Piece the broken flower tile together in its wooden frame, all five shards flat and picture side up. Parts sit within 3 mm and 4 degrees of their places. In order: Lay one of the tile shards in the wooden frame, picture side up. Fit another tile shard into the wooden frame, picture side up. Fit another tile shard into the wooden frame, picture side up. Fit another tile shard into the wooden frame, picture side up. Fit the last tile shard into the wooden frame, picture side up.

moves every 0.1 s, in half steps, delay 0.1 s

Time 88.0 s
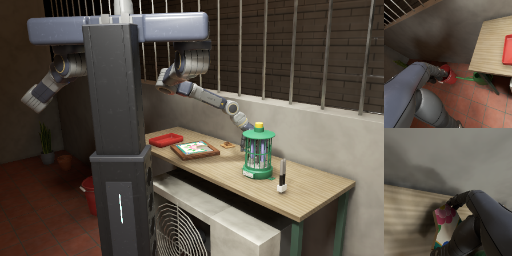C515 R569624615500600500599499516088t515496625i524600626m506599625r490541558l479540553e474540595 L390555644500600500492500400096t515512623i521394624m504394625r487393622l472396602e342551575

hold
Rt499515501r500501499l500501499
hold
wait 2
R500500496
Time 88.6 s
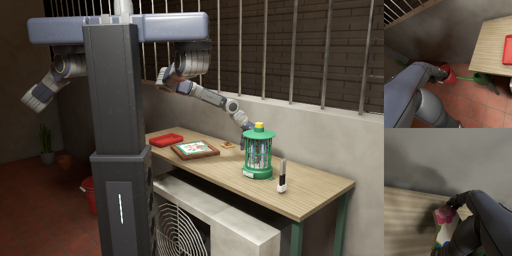C515 R569623615500600500599499516088t515497624i524600626m506599625r490542556l478542551e474540595 L390555644500600500492500400096t515512623i521394624m504394625r487393622l472396602e342551575

hold
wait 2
R489496503500490500500
R475494509500476500500
R459494512500462500500
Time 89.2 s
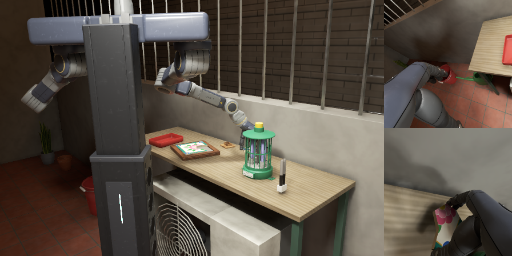C515 R567623616500600500598500522088t515497624i524600626m506599625r490542556l478542551e473540595 L390555644500600500492500400096t515512623i521394624m504394625r487393622l472396602e342551575

R449496518501450498500
R444496522501444498500
R442498523500444500500
R442500523500444500500e482554442
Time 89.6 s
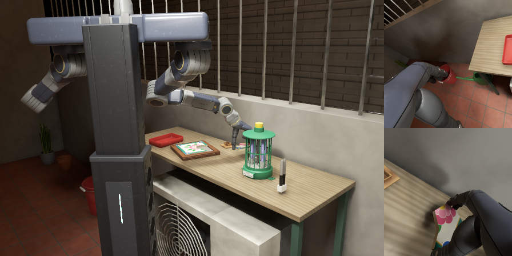C515 R555622620501600501583499556088t515497624i524600626m506599625r490542556l478542551e464551584 L390555644500600500492500400096t515512623i521394624m504394625r487393622l472396602e342551575

R444500524503442499500e491550447
R444498524503442499500
R442500523502444501500
R443500521502444501500
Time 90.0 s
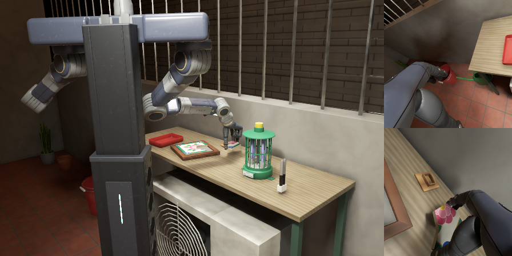C515 R542622626502600502550497586088t515497624i524600626m506599625r490542556l478542551e461563571 L390555644500600500492500400096t515512623i521394624m504394625r487393622l472396602e342551576

R443500521500444500500
R443500521500444500500e519522483
R442500523502444501500e519516490
R442500523502444501500e523516495
